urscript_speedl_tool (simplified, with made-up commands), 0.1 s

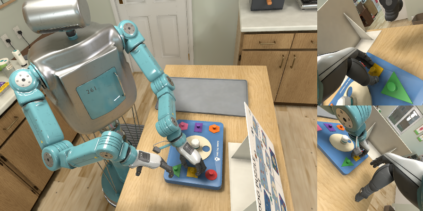R -118 721 416, 0 100 0, 100 0 -5, 96, tips 15 -12 123, 21 106 124, 4 106 125. L 22 830 484, 0 100 -2, -83 1 56, 38, tips 15 -20 124, 24 -73 125, 7 -72 125. Base. Camera 883, -10 68 72, 99 14 0

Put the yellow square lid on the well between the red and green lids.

right: speedl(in_tool([0.000, 0.000, 0.000, 0.00, 0.00, 0.00]), a=5)
right: rq_move(0)
right: set_thumb([0.000, 0.000, 0.000])
right: set_index([0.000, 0.000, 0.000])
right: set_middle([0.000, 0.000, 0.000])
left: speedl(in_tool([-0.053, 0.050, -0.149, 0.00, 0.00, 0.00]), a=5)
left: rq_move(163)
left: set_thumb([0.000, 0.000, 0.000])
left: set_index([0.000, 0.000, 0.000])
left: set_middle([0.000, 0.000, 0.000])
set_base([0.000, 0.000, 0.00])
